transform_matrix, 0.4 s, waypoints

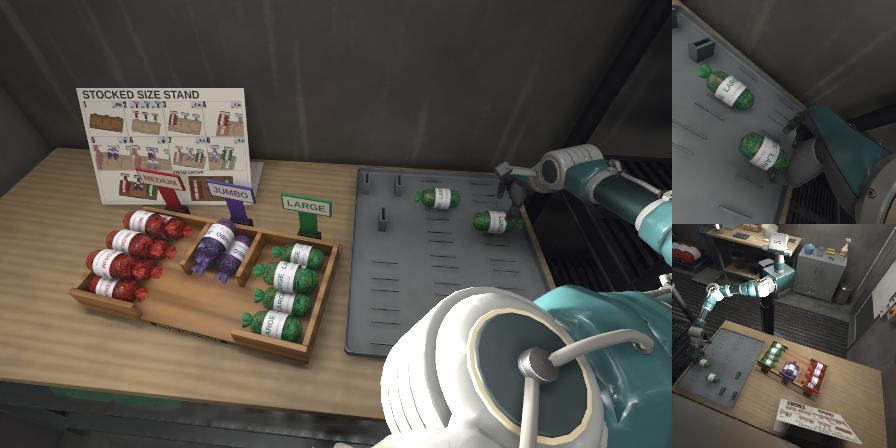R 87 -762 913, -1 0 -100, 50 -86 -1, 40, tips 15 9 124, 15 85 125, 6 44 74, -9 40 66, -22 40 59. Base. Head -55 48. Camera 94 -71 1475, 38 -54 -75, -82 -57 0
matrix: 0.863 0.505 -0.012 0.087 0.505 -0.863 0.004 -0.762 -0.009 -0.009 -1.000 0.913; gripper: 0.040; thumb: 0.015 0.009 0.124; index: 0.015 0.085 0.125; middle: 0.006 0.044 0.074; ring: -0.009 0.040 0.066; little: -0.022 0.040 0.059
base: 0.000 0.000 0.000
head: -0.960 0.838

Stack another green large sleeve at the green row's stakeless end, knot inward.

matrix: 0.863 0.505 -0.012 0.094 0.505 -0.863 0.004 -0.763 -0.009 -0.010 -1.000 0.869; index: 0.015 0.084 0.125; middle: 0.006 0.044 0.073; little: -0.021 0.039 0.058
head: -0.958 0.837
